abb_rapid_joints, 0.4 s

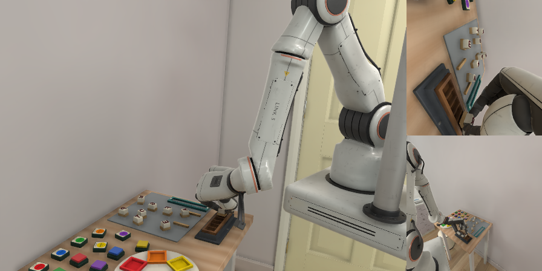R joints -70 32 135 120 -68 -56, 365 218 858, 25 -67 -69, 94 35 0, 5, tips 22 48 176, 22 86 178, 9 63 89, -14 60 80, -31 60 72. Torso joints 578. Base. Camera -256 968 1326, 67 -70 -24, -71 -70 6
MoveAbsJ [-69.8,32.0,135.2,119.9,-68.1,-56.2], vmax, fine, tool0;
g_MoveTo 5.0;
Set_thumb [21.5,48.4,176.3];
Set_index [22.0,86.2,177.6];
Set_middle [9.5,63.4,88.6];
Set_ring [-14.4,60.0,79.6];
Set_little [-31.2,59.5,72.4];
Set_torso [577.5];
Set_base [0.0,0.0,0.0];

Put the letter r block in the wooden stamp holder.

MoveAbsJ [-69.7,33.8,134.5,118.9,-67.8,-54.9], vmax, fine, tool0;
g_MoveTo 0.0;
Set_thumb [22.0,55.4,174.5];
Set_index [22.9,79.7,175.7];
Set_middle [9.4,62.8,89.3];
Set_ring [-14.7,60.3,79.2];
Set_little [-30.2,58.7,72.8];
Set_base [0.0,0.2,0.0];
